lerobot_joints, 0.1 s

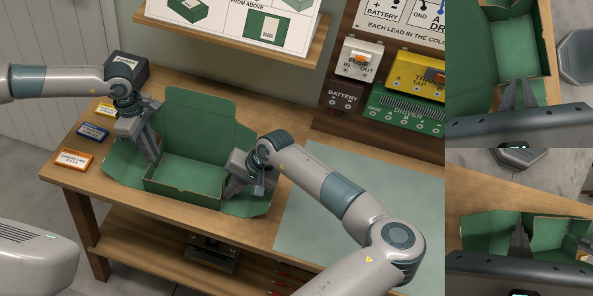R joints 89 39 -97 98 -80 63 -128, 623 -118 789, 0 38 -93, -6 92 38, 0. L joints 93 34 -97 95 -81 71 -29, 642 107 829, 2 -27 -96, -100 -3 -1, 16. Torso joints 576. Base. Camera -79 -297 1869, 61 18 -78, 34 -94 5
{"right_j1.pos": 88.5, "right_j2.pos": 39.3, "right_j3.pos": -97.2, "right_j4.pos": 98.5, "right_j5.pos": -80.2, "right_j6.pos": 63.2, "right_j7.pos": -127.7, "right_grip.pos": 0, "left_j1.pos": 93.3, "left_j2.pos": 34.2, "left_j3.pos": -96.7, "left_j4.pos": 95.3, "left_j5.pos": -80.8, "left_j6.pos": 70.9, "left_j7.pos": -29.2, "left_grip.pos": 13, "t1.pos": 575.7, "forward.pos": 0.0, "left.pos": 0.0, "turn_left.pos": 0.0}

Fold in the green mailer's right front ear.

{"right_j1.pos": 90.4, "right_j2.pos": 44.2, "right_j3.pos": -95.5, "right_j4.pos": 100.8, "right_j5.pos": -80.5, "right_j6.pos": 62.9, "right_j7.pos": -128.4, "right_grip.pos": 0, "left_j1.pos": 92.8, "left_j2.pos": 33.9, "left_j3.pos": -97.1, "left_j4.pos": 94.9, "left_j5.pos": -80.9, "left_j6.pos": 71.0, "left_j7.pos": -29.4, "left_grip.pos": 13, "t1.pos": 575.2, "forward.pos": -0.1, "left.pos": 0.0, "turn_left.pos": 0.0}
